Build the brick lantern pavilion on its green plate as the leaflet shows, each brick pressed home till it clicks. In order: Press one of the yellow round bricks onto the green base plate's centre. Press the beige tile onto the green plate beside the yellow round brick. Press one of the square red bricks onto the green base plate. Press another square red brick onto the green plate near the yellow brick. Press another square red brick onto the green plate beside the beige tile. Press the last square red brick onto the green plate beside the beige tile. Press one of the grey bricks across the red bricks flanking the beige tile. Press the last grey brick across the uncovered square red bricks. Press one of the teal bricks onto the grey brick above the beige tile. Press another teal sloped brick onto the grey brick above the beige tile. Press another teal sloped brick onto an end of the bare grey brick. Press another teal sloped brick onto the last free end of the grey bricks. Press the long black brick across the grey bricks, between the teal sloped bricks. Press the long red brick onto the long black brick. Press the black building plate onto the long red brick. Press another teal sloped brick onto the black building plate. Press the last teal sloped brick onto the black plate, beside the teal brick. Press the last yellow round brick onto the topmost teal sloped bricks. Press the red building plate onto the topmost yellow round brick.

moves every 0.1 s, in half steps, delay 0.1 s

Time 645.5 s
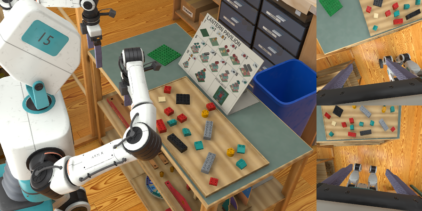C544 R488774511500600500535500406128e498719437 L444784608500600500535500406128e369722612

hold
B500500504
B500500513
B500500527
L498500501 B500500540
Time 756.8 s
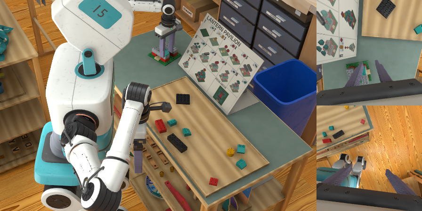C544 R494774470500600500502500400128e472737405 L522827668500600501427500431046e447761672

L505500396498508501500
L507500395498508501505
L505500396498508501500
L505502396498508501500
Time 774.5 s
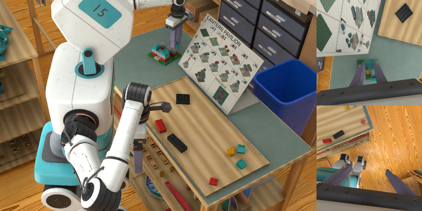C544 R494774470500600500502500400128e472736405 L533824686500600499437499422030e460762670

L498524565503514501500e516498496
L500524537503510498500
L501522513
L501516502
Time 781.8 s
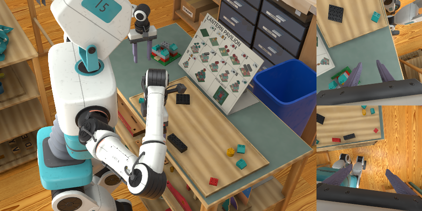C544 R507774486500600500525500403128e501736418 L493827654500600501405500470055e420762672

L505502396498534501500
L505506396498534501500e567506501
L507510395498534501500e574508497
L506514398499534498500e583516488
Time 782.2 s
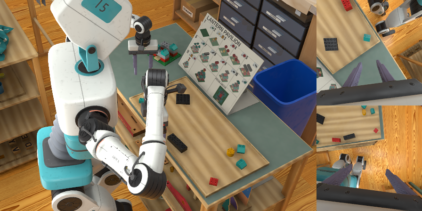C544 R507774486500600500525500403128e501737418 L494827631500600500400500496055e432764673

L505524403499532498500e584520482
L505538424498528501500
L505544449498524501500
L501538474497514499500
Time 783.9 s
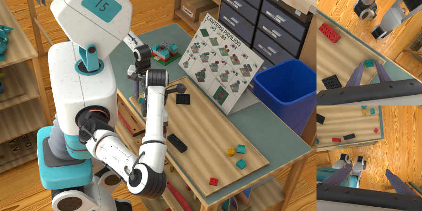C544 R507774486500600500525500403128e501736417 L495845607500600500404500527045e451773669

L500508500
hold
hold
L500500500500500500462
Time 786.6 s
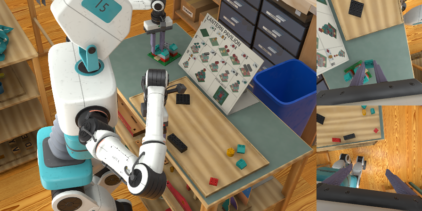C544 R507774486500600500525500403128e501737418 L511822671500600499408499460030e436763673

L527502597502472499500e536498495
L527504597504472500500
L527510597504474500500
L527512593503476498500
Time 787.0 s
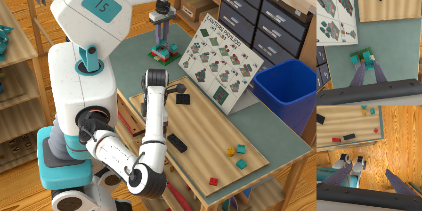C544 R507774486500600500525500403128e501737418 L517823693500600499419499442030e444763672

L524518578502478499500
L519524558503482501500
L512524533504490500500
L506520510
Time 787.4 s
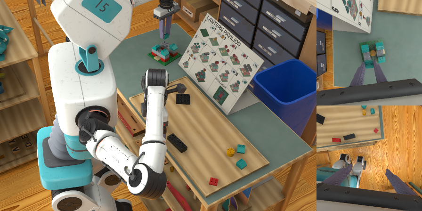C544 R507774486500600500525500403128e501737418 L521827708500600498429499430030e458764668

L504516502
L503512501
L502508499
L499506498500498500500
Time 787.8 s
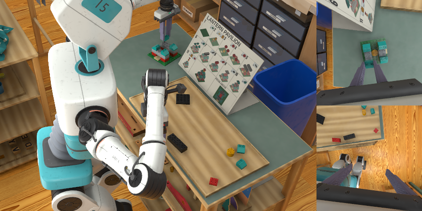C544 R507774486500600500525500403128e501737418 L521830709500600500429500430030e458765667

L500502500
hold
hold
hold
L498516501
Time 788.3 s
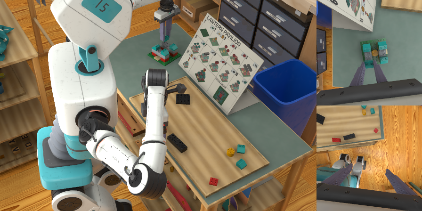C544 R507774486500600500525500403128e501737418 L521831709500600500430500429030e458765667

L499530503
L500528504
L501520502
L500514500
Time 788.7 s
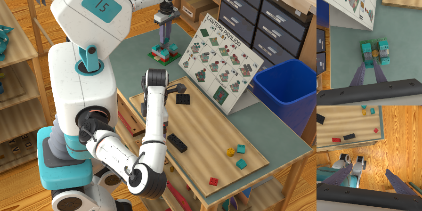C544 R507774486500600500525500403128e501737418 L521836709500600500430500429030e459767667

L500510500
L500506500
hold
hold
L499514498
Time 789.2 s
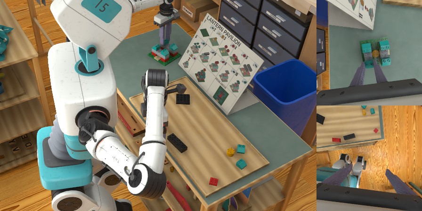C544 R507774486500600500525500403128e501737418 L521837709500600500430500429030e459768667

L499520498
L499522498
hold
L499510498
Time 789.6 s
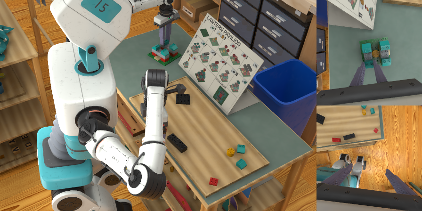C544 R507774486500600500525500403128e501737418 L521838709501600500430501429030e459768667

L499504498
L499502498
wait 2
L499502498498500501510
L500502500498500501509
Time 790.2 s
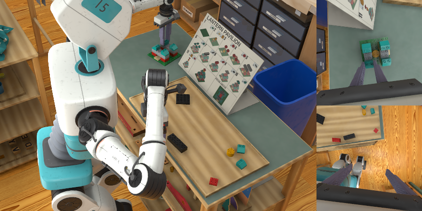C544 R507774486500600500525500403128e501737418 L521838709500600500430501429030e459768667

hold
hold
hold
hold
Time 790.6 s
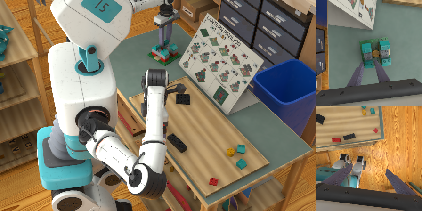C544 R507774486500600500525500403128e501737418 L521838709500600500430500429039e459768667

L499492498
L500484500
L500468488
L503452464500502500500
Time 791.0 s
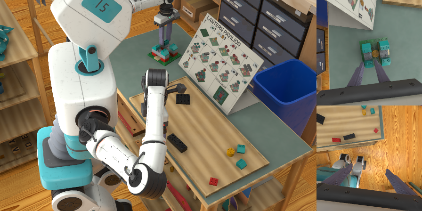C544 R507774486500600500525500403128e501737418 L521837709500600500430500429039e459768667

L504452438500502500503e462484514
L505468412500502500500e460490514
L505484396500502500505e465498511
L507494390498504501500e478500506
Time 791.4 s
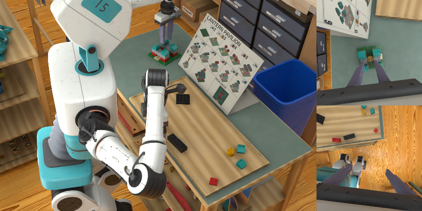C544 R507774486500600500525500403128e501737418 L522828696500600501429501430039e451765670

L506498389497504502503e492500502
L506500389
L506500389497502499500
L509502389
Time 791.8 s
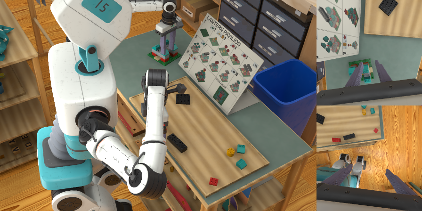C544 R507774486500600500525500403128e501737418 L523826672500600501427501431046e448765671

L509502389498502501504
L509500389498504501500
L507500390e539498487
L507500390498502501500
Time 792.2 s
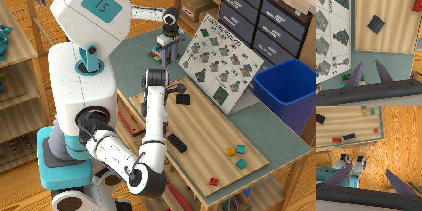C544 R507774486500600500525500403128e501737418 L525826648501600501426501433050e453767669

L507500390498502501503
L507502390498504501500
L507500390
L507500390498502501500
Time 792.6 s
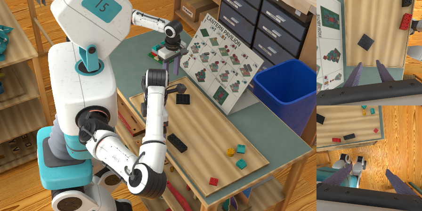C544 R507774486500600500525500403128e501736418 L526826624500600501425501434053e464768665

L508500392498504501500
L508500392e565502452
L507500390499502498503e563496448
L507500390499502498500
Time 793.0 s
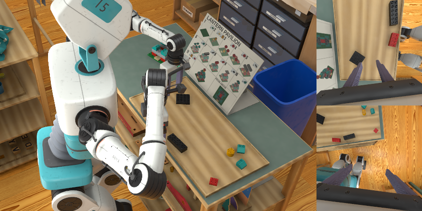C544 R507774486500600500525500403128e501736418 L528826600500600500423500436053e479769655

L507500390498504501500
L508500392
L506502393
L508506392499502498500
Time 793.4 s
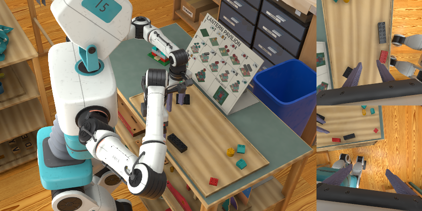C544 R507774486500600500525500403128e501736418 L530826575500600500422500437056e493769640

L508514392499504498500
L507522395
L505532412499502498500
L503544441
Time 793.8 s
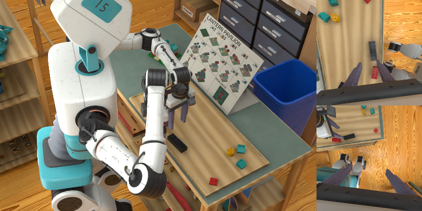C544 R507774486500600500525500403128e501736418 L531829551500600501421500439056e502771620

L502542467497502499500e504516475
L502530487
L501518497
L501512502
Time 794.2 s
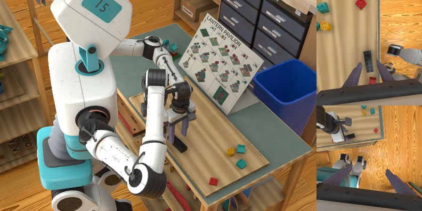C544 R507774486500600500525500403128e501737418 L532838543500600500420500440056e504774612

L501506502
L500502500
L500502500
hold
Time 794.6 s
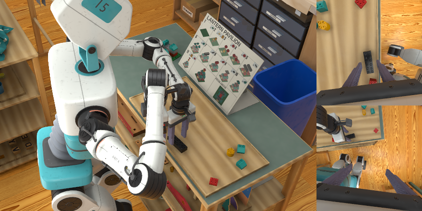C544 R507774486500600500525500403128e501737418 L532839543500600500420500440056e504775613

hold
hold
L501514502500500500490
L503528501500498500500
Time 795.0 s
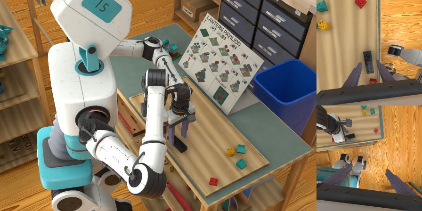C544 R507774486500600500525500403128e501737418 L532840543500600500420500440056e504775613

L503528501
L500520500
L500512500500500500492
L500506500
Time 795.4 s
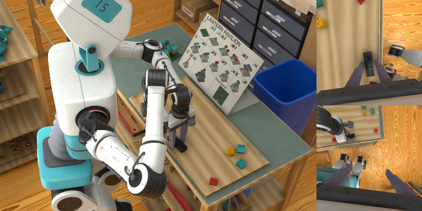C544 R507774486500600500525500403128e501737418 L532845543500600500421500439038e503778613

L500504500
hold
L500500500
L500500500500500500462
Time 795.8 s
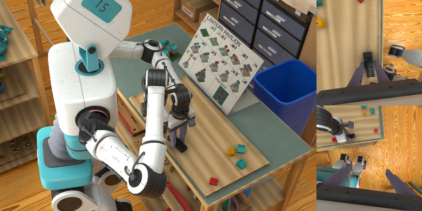C544 R507774486500600500525500403128e501737418 L532846543500600500421500439038e503779612

hold
hold
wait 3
L500490500
L500474500
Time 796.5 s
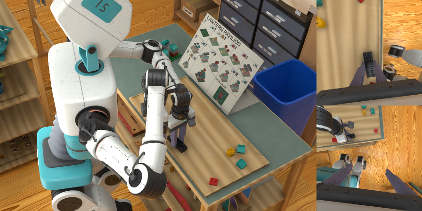C544 R507774486500600500525500403128e501737418 L532846543500600500421500439030e503779612

L500448504500494500500
L500426512500486500500
L497420539500478500500
L494430566501472502500e489462557
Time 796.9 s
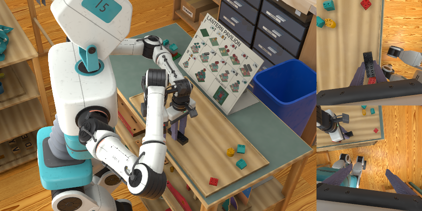C544 R507774486500600500525500403128e501737418 L532833545501600500425500434030e504774614

L494448586501470502500
L493466598501468502500
L492482603501468502500
L490490604501468502500
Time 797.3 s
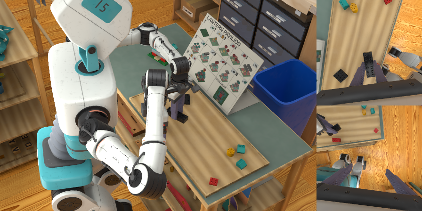C544 R507774486500600500525500403128e501737418 L531823565501600500443500418030e499768629

L493496605501468502500
L493500605500470500500
L493500605500470500500
L493500605501468502500e437492563
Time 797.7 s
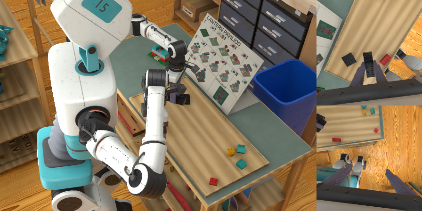C544 R507774486500600500525500403128e501737418 L529822588501600499464500407030e487769647

L493500605501468502500
L493500605502470499500
L491500606502470499500
L493500605501468502500
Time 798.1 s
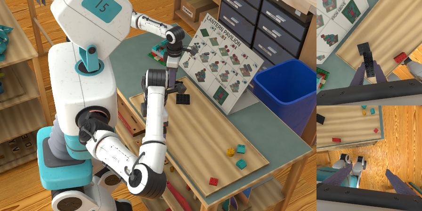C544 R507774486500600500525500403128e501737418 L527822612501600499488500401030e473768659

L493502605501468502500
L493500605502468499500
L493500605502470499500
L492500603500470500500
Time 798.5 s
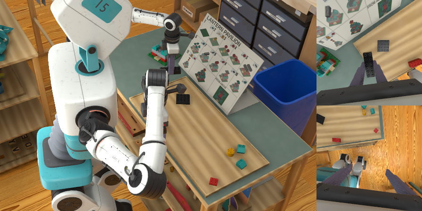C544 R507774486500600500525500403128e501737418 L526822635501600500512500401030e460768667

L493500605500468500500e462486514
L491500606503468501500
L493500605502470499500
L493502605502470499500
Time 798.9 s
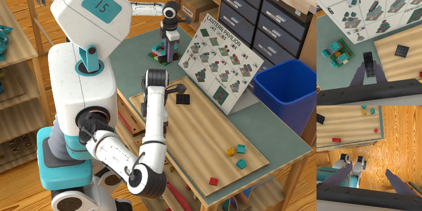C544 R507774486500600500525500403128e501737418 L524822658500600500536500407030e451766670

L493502605502468499500
L493504605502468499500
L492508603500470500500
L493512598501470502500
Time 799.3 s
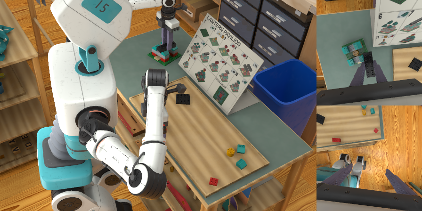C544 R507774486500600500525500403128e501737418 L522823682501600499557499418030e448765671

L495518581503474501500
L497524559503480498500
L500524532503490498500
L501518511503496501500
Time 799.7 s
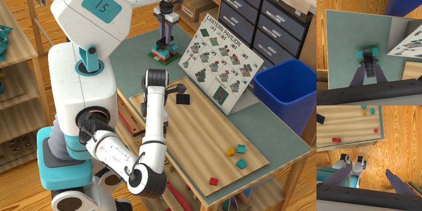C544 R507774486500600500525500403128e501737418 L521827698501600500571499429030e451766670

L502514499
L501512497500500500500
L500508500
L500504500
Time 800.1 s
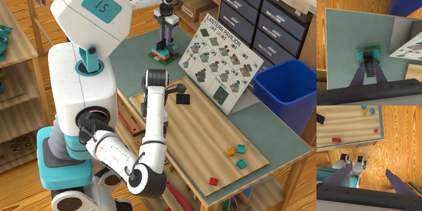C544 R507774486500600500525500403128e501737418 L521830698500600500571500430030e451768670

hold
hold
hold
L501506502506500506500e511494496
L501512502510500510500e519496494
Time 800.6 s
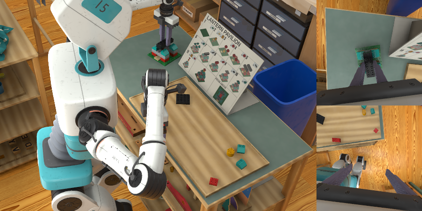C544 R507774486500600500525500403128e501737418 L521831698500600500571500430030e451768670

L501512502e514498497
L498510501
L502504499
L503504498
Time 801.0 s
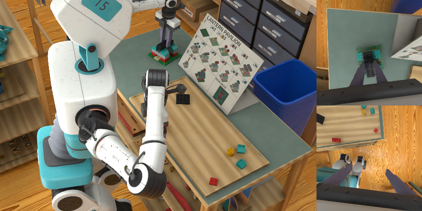C544 R507774486500600500525500403128e501736417 L521833698496600505571506430030e453767669

L502504499495500496500
L500508500491500492500
L498512501493500492500
L498518501498500497500
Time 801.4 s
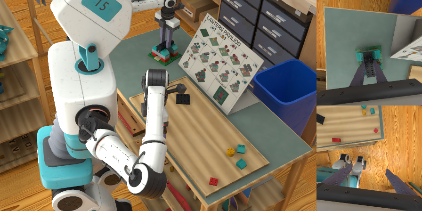C544 R507774486500600500525500403128e501736417 L521834698499600501571502430030e452768669

L500518500
L501512502
L500506500
hold
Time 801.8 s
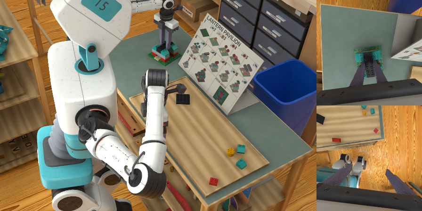C544 R507774486500600500525500403128e501736417 L521837698501600500571500430030e451769669

hold
L500518500
L500528500
L500532500
hold
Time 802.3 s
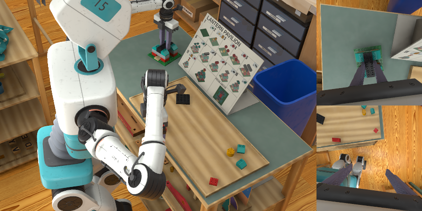C544 R507774486500600500525500403128e501736417 L521837698501600501571500430030e451769669

L500516500
L500504500
L500502500
hold
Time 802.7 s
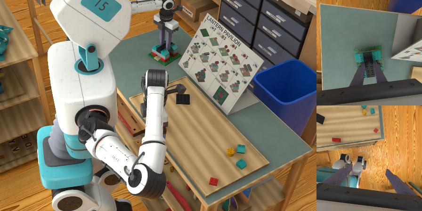C544 R507774486500600500525500403128e501736417 L521838698501600501571500430030e451769669

hold
L500502500498500501510
L500502500498500501509
hold
hold
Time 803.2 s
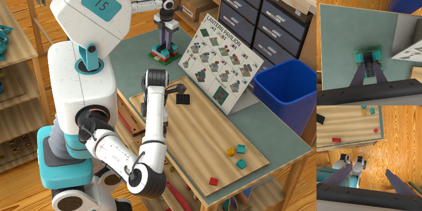C544 R507774486500600500525500403128e501736417 L521838698501600500571500430030e451769669

L500498500
L500488500
L500476496500502500500
L500462479500512500500
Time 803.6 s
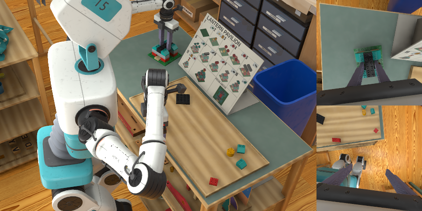C544 R507774486500600500525500403128e501736417 L521837698500600500571500430039e452769669

L498452460500522500503
L496462440500530500500
L495480422500534500505
L496490415500536500500
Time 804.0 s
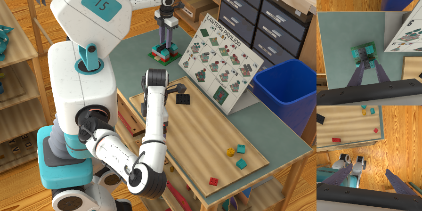C544 R507774486500600500525500403128e501736417 L521828690501600500560500420042e448767670

L496494415498536501500
L496496415498536501500e492494502
L497498414498536501504
L497498414498536501500
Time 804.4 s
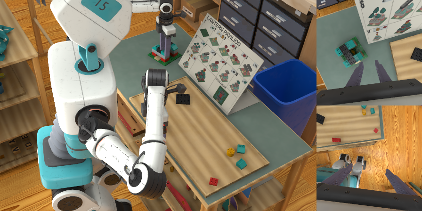C544 R507774486500600500525500403128e501736417 L520827671501600501535500406044e444766671

L495502413498536501500
L496502415498536501500
L497500414498536501503
L497500414500536500500
